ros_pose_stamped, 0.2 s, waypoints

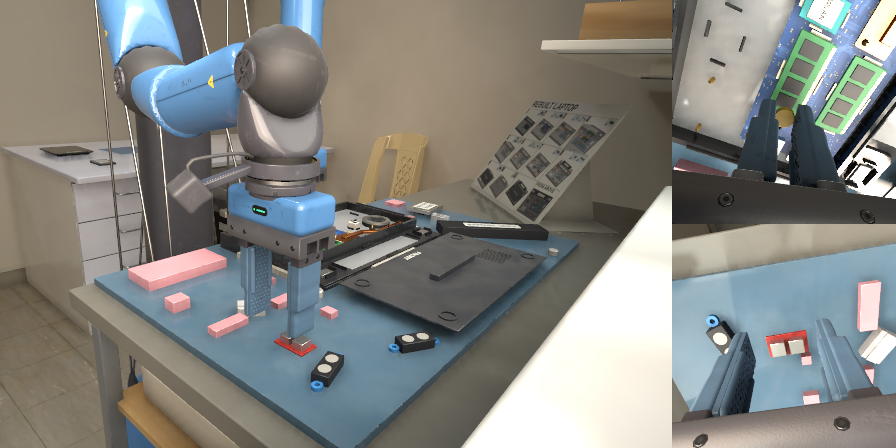R 582 -301 60, 0 0 -100, -100 -4 0, 50. L 379 -90 59, 0 1 -100, 97 25 0, 15. Base. Camera 879 -573 277, -62 73 -30, 75 66 5
right_pose: {position: {x: 0.5819, y: -0.3011, z: 0.0599}, orientation: {x: 0.723, y: -0.691, z: -0.001, w: 0.000}}
right_gripper: {position: 0.0498}
left_pose: {position: {x: 0.3794, y: -0.0905, z: 0.0587}, orientation: {x: -0.612, y: -0.791, z: -0.003, w: 0.002}}
left_gripper: {position: 0.0152}
base: {forward: 0.0000, left: 0.0000, turn_left: 0.000}

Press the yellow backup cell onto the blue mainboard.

right_pose: {position: {x: 0.5818, y: -0.3008, z: 0.0600}, orientation: {x: 0.723, y: -0.691, z: -0.001, w: 0.000}}
left_pose: {position: {x: 0.3767, y: -0.1109, z: 0.0583}, orientation: {x: -0.605, y: -0.796, z: 0.001, w: 0.001}}
left_gripper: {position: 0.0131}
base: {forward: -0.0001, left: 0.0001, turn_left: 0.000}
